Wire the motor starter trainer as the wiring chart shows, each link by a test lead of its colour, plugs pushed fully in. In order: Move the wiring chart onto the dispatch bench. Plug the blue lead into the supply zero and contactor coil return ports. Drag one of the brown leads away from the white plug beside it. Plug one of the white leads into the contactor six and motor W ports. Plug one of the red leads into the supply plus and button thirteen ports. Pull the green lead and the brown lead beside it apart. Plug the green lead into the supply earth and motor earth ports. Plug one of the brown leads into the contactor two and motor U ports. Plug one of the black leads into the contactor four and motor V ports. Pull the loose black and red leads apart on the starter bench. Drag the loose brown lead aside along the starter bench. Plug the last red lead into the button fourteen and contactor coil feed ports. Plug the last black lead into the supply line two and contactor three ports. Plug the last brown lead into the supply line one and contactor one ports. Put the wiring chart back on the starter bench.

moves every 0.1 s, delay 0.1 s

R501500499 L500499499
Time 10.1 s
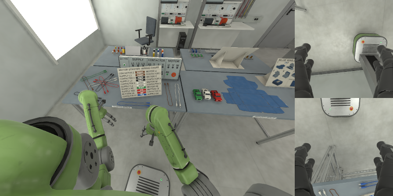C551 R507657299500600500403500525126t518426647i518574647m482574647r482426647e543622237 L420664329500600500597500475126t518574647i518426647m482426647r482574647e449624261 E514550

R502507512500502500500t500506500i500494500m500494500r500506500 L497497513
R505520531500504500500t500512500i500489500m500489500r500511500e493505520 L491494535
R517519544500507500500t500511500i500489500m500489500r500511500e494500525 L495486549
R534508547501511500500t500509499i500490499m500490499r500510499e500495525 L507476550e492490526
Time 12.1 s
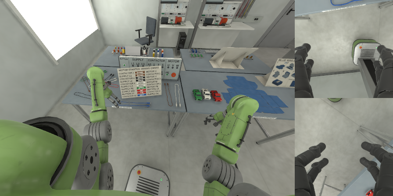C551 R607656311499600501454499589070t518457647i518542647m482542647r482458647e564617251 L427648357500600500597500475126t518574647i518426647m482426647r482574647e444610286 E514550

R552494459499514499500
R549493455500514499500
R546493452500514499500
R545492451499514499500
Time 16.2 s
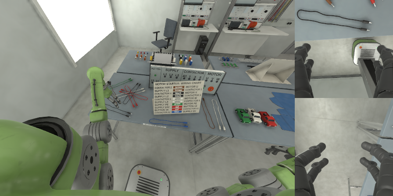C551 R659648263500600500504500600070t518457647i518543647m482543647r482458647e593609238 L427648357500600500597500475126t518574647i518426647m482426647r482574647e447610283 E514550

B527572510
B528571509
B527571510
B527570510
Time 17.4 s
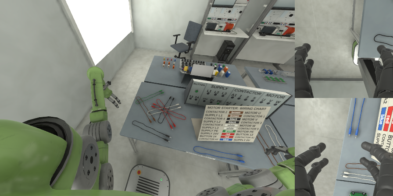C551 R660648263500600500504500600070t518457647i518543647m482543647r482458647e592609238 L427648356500600500597500475126t518574647i518426647m482426647r482574647e447610283 E514550

R501500498 B516542506
B514536505
B512531505
B510526504
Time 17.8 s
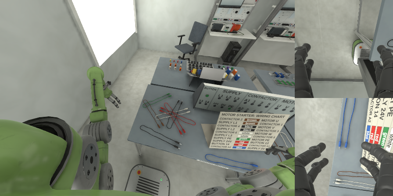C551 R660648263500600500504500600070t518457647i518543647m482543647r482458647e591609238 L427648356500600500597500475126t518574647i518426647m482426647r482574647e446610284 E514550

B508521503
B506516502
B504510501
hold
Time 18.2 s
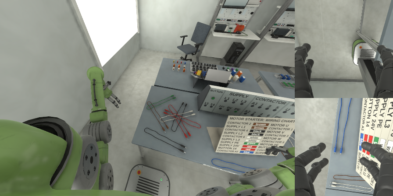C551 R660648263500600500504500600070t518457647i518543647m482543647r482458647e590609239 L427648356500600500597500475126t518574647i518426647m482426647r482574647e445610285 E514550

hold
hold
hold
hold
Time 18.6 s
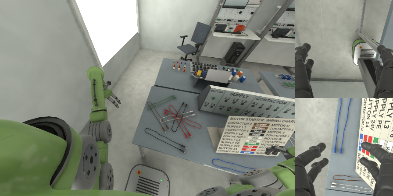C551 R659648263500600500504500600070t518457647i518543647m482543647r482458647e589609240 L427648356500600500597500475126t518574647i518426647m482426647r482574647e444610286 E514550

hold
hold
hold
hold
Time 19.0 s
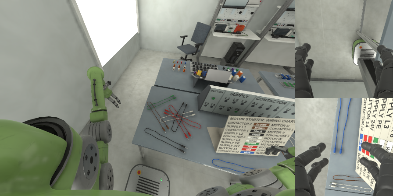C551 R660648263500600500504500600070t518457647i518543647m482543647r482458647e590609240 L427648357500600500597500475126t518574647i518426647m482426647r482574647e444610285 E514550

hold
R508483518e511482510 L502515504
R515467538e522464521 L503529510500501500500e501516507
R519458549e515473515 L502524509e501510504
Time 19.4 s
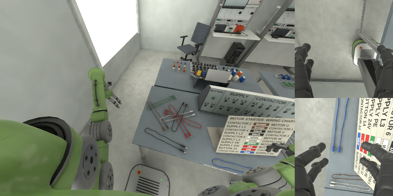C551 R662644269500600500504500600070t518457647i518543647m482543647r482458647e591606243 L427652358500600500597500475126t518574647i518426647m482426647r482574647e444611287 E514550

R518460549
R519461549e528458531 Le500502499
R518463549 L500498498
R513474550501501499500
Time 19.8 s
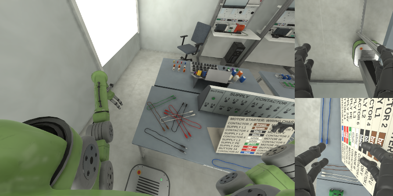C551 R670629288499600499504501600070t518457647i518543647m482543647r482458647e603590253 L428657359500600500597500474126t518574647i518426647m482426647r482574647e444615286 E514550

R508486552
R505497554
R502504551
R500504532
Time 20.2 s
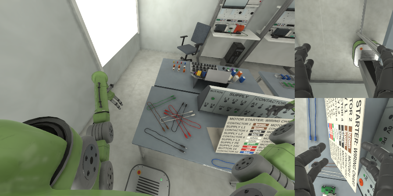C551 R673624311499600499504501600070t518457647i518543647m482543647r482458647e611580268 L428657359500600500597500474126t518574647i518426647m482426647r482574647e444615287 E514550

R499501511
hold
hold
hold
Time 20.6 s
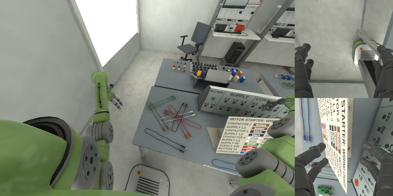C551 R674625316500600500504500600070t518457647i518543647m482543647r482458647e612579272 L428657359500600500597500474126t518574647i518426647m482426647r482574647e444615286 E514550

hold
R498500500 L499501501
R498499499
hold
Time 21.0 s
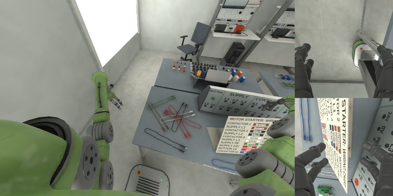C551 R674625316500600500504500600070t518457647i518543647m482543647r482458647e612579272 L428657359500600500597500474126t518574647i518426647m482426647r482574647e444615287 E514550

hold
R498499498
hold
R498505499
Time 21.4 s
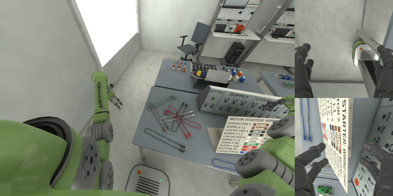C551 R674625316500600500504500600070t518457647i518543647m482543647r482458647e612580272 L428657359500600500597500474126t518574647i518426647m482426647r482574647e444615287 E514550

R498515499
R497524499
R497526500 L499500499
R498523499
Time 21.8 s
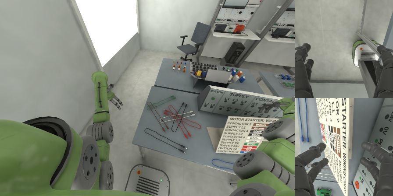C551 R673633316500600500504500600070t518457647i518543647m482543647r482458647e612584272 L428657359500600500597500474126t518574647i518426647m482426647r482574647e444615287 E514550

R498518499
R498514499
R498513499
R498510499
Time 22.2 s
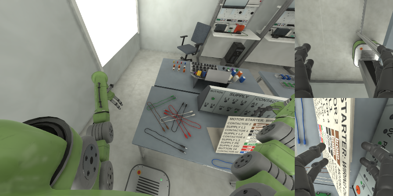C551 R673640316500600500504500600070t518457647i518543647m482543647r482458647e611590272 L428657359500600500597500474126t518574647i518426647m482426647r482574647e444615287 E514550

R498505499
R499500499
hold
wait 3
R498498498
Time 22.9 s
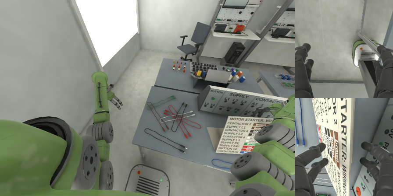C551 R673643316500600500504500600070t518457647i518543647m482543647r482458647e611592272 L428657359500600500597500474126t518574647i518426647m482426647r482574647e444615287 E514550

hold
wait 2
Rt500505500i500495500m500495500r500505500
hold
Rt500505500i500495500m500495500r500505500
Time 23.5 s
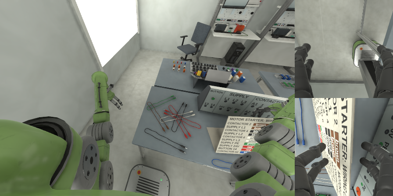C551 R673643316500600500504500600068t518458647i518542647m482542647r482458647e611592272 L428657359500600500597500474126t518574647i518426647m482426647r482574647e444615287 E514550

Rt500505500i500495500m500495500r500505500
Rt500505500i500495500m500495500r500505500
Rt500505500i500495500m500495500r500505500
Rt500505500i500495500m500495500r500505500
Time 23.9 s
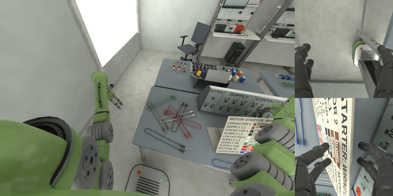C551 R673643316500600500504500600054t518465647i518535647m482535647r482465647e611592271 L428657359500600500597500474126t518574647i518426647m482426647r482574647e444615287 E514550

Rt500506500i500495500m500495500r500505500
Rt500506500i500495500m500495500r500505500
Rt500506500i500495500m500495500r500505500
Rt500506500i500494500m500494500r500506500
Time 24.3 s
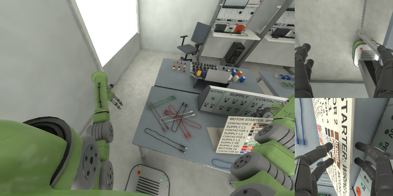C551 R673643316500600500504500600042t518472647i518530647m482530647r482470647e611592272 L428657359500600500597500474126t518574647i518426647m482426647r482574647e444615287 E514550

Rt500506500i500494500m500494500r500506500
Rt500506500i500494500m500494500r500506500
Rt500506500i500494500m500494500r500506500
Rt500506500i500494500m500494500r500506500
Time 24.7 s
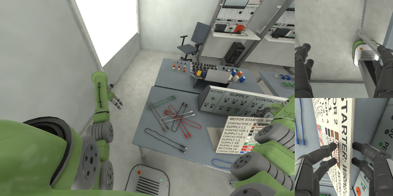C551 R673643316500600500504500600027t518480647i518523647m482523647r482477647e611592271 L428657359500600500597500474126t518574647i518426647m482426647r482574647e444615287 E514550

Rt500506500i500494500m500494500r500506500
Rt500506500i500494500m500494500r500506500
Rt500501500i500494500m500494500r500506500
Ri500494500m500494500r500506500
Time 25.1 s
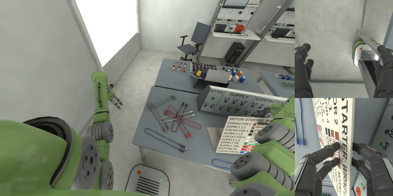C551 R673643316500600500504500600013t518487647i518516647m482516647r482484647e611592272 L428657359500600500597500474126t518574647i518426647m482426647r482574647e444615287 E514550

Ri500494500m500494500r500506500
Ri500494499m500494499r500501499
Ri500494499m500494499
Rt500508497i500491496m500491496r500511495
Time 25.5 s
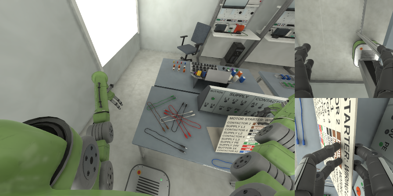C551 R673643316500600500504500600007t518486647i518509647m482509647r482489647e611592272 L428657359500600500597500474126t518574647i518426647m482426647r482574647e444615287 E514550

Rt500519491i500476486m500476486r500528486
Rt500527484i500464474m500465474r500541474
Rt500527484i500461470m500461470r500542470
Rt500524485i500461469m500461469
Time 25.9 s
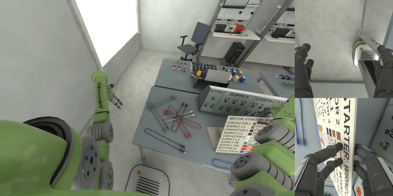C551 R673643316500600500505500600000t518492645i518506646m482506646r482490646e611592271 L428657359500600500597500474126t518574647i518426647m482426647r482574647e444615287 E514550

Rt500523486
hold
hold
hold
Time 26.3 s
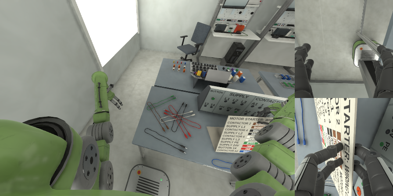C551 R673643316500600499505501600000t518493644i518506646m482506646r482491646e611591272 L428657359500600500597500474126t518574647i518426647m482426647r482574647e444615287 E514550

R498492489
R497486478
R497485472
R498486471501500501500
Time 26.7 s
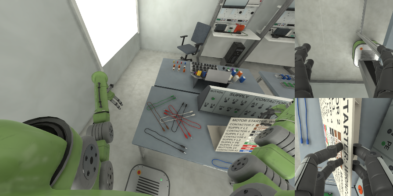C551 R673639311500600499504501600000t518493644i518506645m482506645r482492646e610592269 L428657359500600500597500474126t518574647i518426647m482426647r482574647e444615286 E514550

R498488472
R498489472
R497490472
R498490472i500463472m500463472r500539471
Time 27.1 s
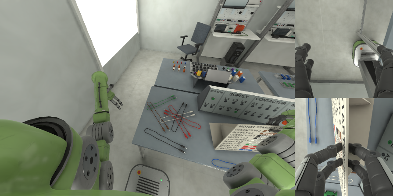C551 R672635300500600500504500600000t518493645i518505645m482505645r482492646e608594263 L428657359500600500597500474126t518574647i518426647m482426647r482574647e444615287 E514550

R498489473
R498486475
R498479483
R498473492
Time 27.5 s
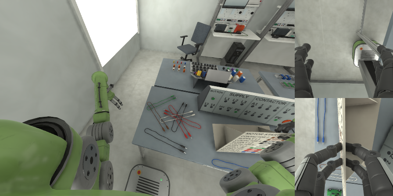C551 R672631290500600500504500600000t518492645i518505644m482504644r482492646e606593257 L428657359500600500597500474126t518574647i518426647m482426647r482574647e444615287 E514550

R498469498
R498469500
R499470500
R499472499
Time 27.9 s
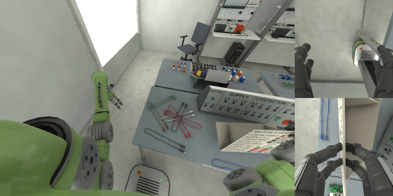C551 R672620289500600500504500600000t518492645i518505644m482504644r482492646e607584256 L428657359500600500597500474126t518574647i518426647m482426647r482574647e444615287 E514550

R498481498
R498491498
hold
hold
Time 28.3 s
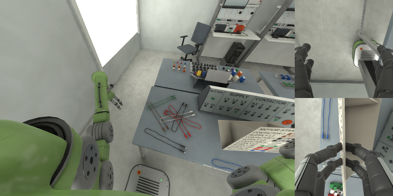C551 R672613289499600500504500600000t518492645i518505644m482504644r482492646e607577256 L428657359500600500597500474126t518574647i518426647m482426647r482574647e444615287 E514550

hold
hold
R498498499i500464473m500464473r500540470 B500499500
B501496500
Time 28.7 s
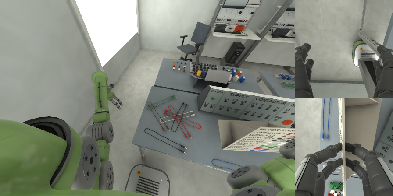C551 R672614289499600500504500600000t518492645i518505644m482504644r482492646e607577256 L428657359500600500597500474126t518574647i518426647m482426647r482574647e444615287 E514550

B502491500
B504485500
B505480500
B506475500
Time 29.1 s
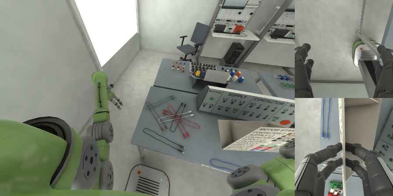C551 R672613289500600500504500600000t518492645i518505644m482504644r482492646e607577256 L428657359500600500597500474126t518574647i518426647m482426647r482574647e444615287 E514550

B507471500
B508467500
B509462500
B510458500
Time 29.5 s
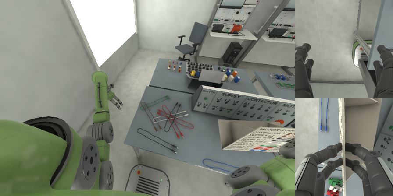C551 R672614289500600500504500600000t518492645i518505644m482504644r482492646e605577256 L428657359500600500597500474126t518574647i518426647m482426647r482574647e442615287 E514550

B511454500
B512451499
B513448499
B514444500
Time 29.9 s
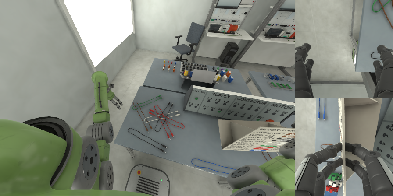C551 R672613289500600500504500600000t518492645i518505644m482504644r482492646e605577256 L428657359500600500597500474126t518574647i518426647m482426647r482574647e441615287 E514550

B514442500
Ri500464474r500541469 B515439500
B515438500
B515436500
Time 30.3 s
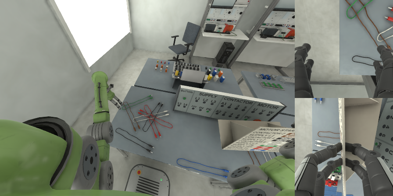C551 R672613289500600500504500600000t518492645i518505644m482504644r482492646e604577256 L428657359500600500597500474126t518574647i518426647m482426647r482574647e441615287 E514550

B515435499
B516434499
B517434500
B517434500
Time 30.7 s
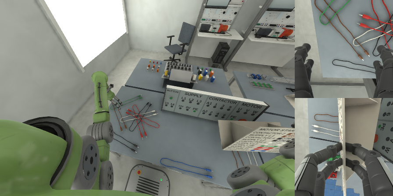C551 R672614289499600500504500600000t518492645i518505644m482504644r482492646e603577256 L428657359500600500597500474126t518574647i518426647m482426647r482574647e440615287 E514550

B516434500
B515435500
B515437500
B515439500
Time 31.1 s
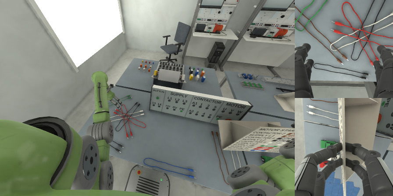C551 R672614289499600500504500600000t518492645i518505644m482504644r482492646e603577256 L428657359500600500597500474126t518574647i518426647m482426647r482574647e440615287 E514550

L497500499 B515440499
B514443499
B513445500
B513449500
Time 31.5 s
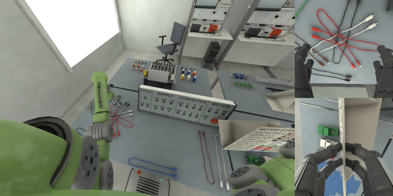C551 R672614289499600500504500600000t518492645i518505644m482504644r482492646e604577256 L427657359500600500597500474126t518574647i518426647m482426647r482574647e440615287 E514550

B512451500
Ri500465475m500464474r500541468 B511455500
B509460500
B509464500
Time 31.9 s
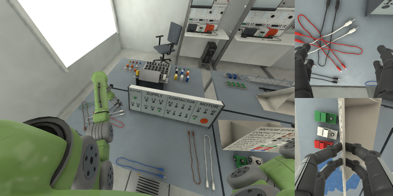C551 R671614289499600500504500600000t518492645i518505644m482504644r482492646e604577256 L427657359500600500597500474126t518574647i518426647m482426647r482574647e441615287 E514550

B508468500
B507472500
B505477500
B504482500
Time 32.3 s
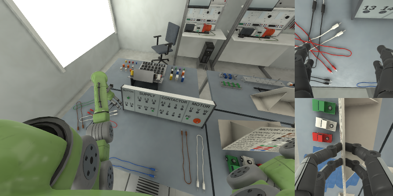C551 R671614289499600500504500600000t518492645i518505644m482504644r482492646e605577256 L427657359500600500597500474126t518574647i518426647m482426647r482574647e442615287 E514550

B503487500
B502492500
hold
hold
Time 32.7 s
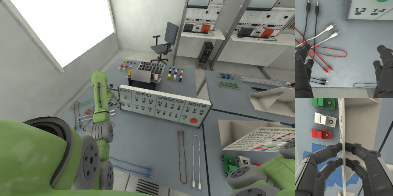C551 R671614289499600500504500600000t518492645i518505644m482504644r482492646e606577256 L427657359500600500597500474126t518574647i518426647m482426647r482574647e442615287 E514550

R496498499500502500500
R491501500500512499500
R487507501501520499500r500541467
R489515500501516499500
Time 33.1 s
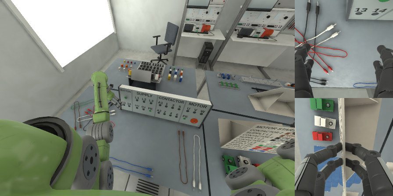C551 R670614289500600500515500599000t518492645i518505644m482505644r482492645e606578256 L428657359500600500597500474126t518574647i518426647m482426647r482574647e444615287 E514550

R494520499500507500500e496516499
R497522499e496513500
R498522499e497513500
R498522499
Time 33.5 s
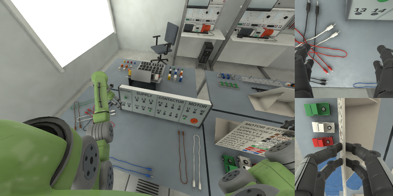C551 R668623289500600500526500597000t518492645i518505644m482505644r482492645e603585256 L428657359500600500597500474126t518574647i518426647m482426647r482574647e444615287 E514550

R499521500
R500518505
R501515511
R503509517
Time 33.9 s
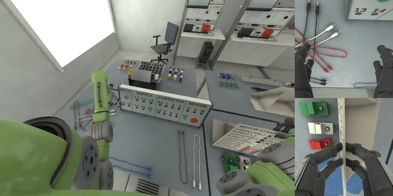C551 R668632291500600500525500597000t518492645i518505644m482505644r482492645e603592256 L428656359500600500597500474126t518574647i518426647m482426647r482574647e444615287 E514550

R505504521
R504503523e507495514
R504504522e507496514 Le500499501
R504506521
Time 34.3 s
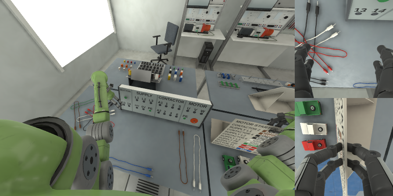C551 R671635300500600499525501597000t518492645i518505645m482505645r482493645e606592261 L428657359500600500597500474126t518574647i518426647m482426647r482574647e444615287 E514550

R504508521
R504510521
R504512521
R504513520t500522487i500463473m500462472
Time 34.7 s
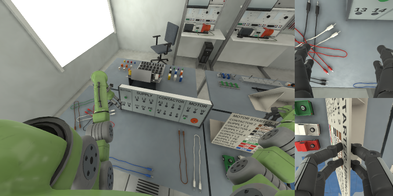C551 R674637309500600499526501597000t518493644i518506645m482506645r482493645e610590267 L428656359500600500597500474126t518574647i518426647m482426647r482574647e444614287 E514550

R503513518
R501511511
hold
Rt500520488i500461471m500461470
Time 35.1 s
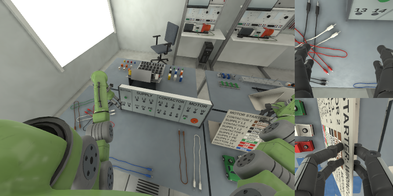C551 R675640316500600499526501597000t518494644i518507646m482507646r482493645e612587272 L428656359500600500597500474126t518574647i518426647m482426647r482574647e444614286 E514550

hold
Rt500516492i500469480m500468479r500533478 L502499498500503500500
R498501499t500505498i500488495m500488495r500512494 L517500497500516500500
R497499500500500500500t500499500i500501500m500500501r500499500 L532500496500531500500e512501494
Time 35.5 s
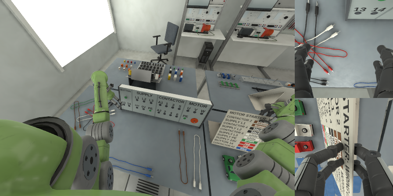C551 R675640316501600499526501597000t518494644i518507646m482507646r482493645e612588272 L429656359500600500596500471126t518574647i518426647m482426647r482574647e444614287 E514550

Rm500501500 L540500495500539500500e514499493
R498498499t500499499i500501499m500501499r500498500 L540500494500540500500e513500494
R498498498t500498500i500501500m500501499r500498500 L539502493500540499500e513503495
R498495498t500494500i500506499m500506499r500494500 L539501493500540499500e512502497
